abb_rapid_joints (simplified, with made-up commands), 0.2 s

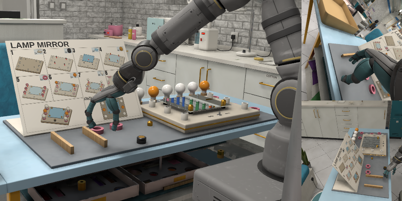R joints -7 18 27 115 -21 12 13, 443 265 932, 0 0 -100, 80 60 0, 48, tips 13 9 104, 20 69 106, 6 70 105. Torso joints 537. Base. Camera -394 696 1234, 80 -55 -24, -56 -83 4
MoveAbsJ [-7.0,18.0,27.3,115.4,-21.2,12.1,12.9], v10, fine, tool0;
g_MoveTo 48.1;
Set_thumb [12.5,8.8,104.3];
Set_index [20.3,69.1,105.5];
Set_middle [5.8,69.8,105.1];
Set_torso [537.5];
Set_base [0.0,0.0,0.0];

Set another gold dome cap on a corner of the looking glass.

g_MoveTo 48.2;
Set_thumb [12.8,8.2,104.3];
Set_index [20.3,69.3,105.5];
Set_middle [5.8,69.9,105.0];
Set_base [25.6,-42.0,0.0];
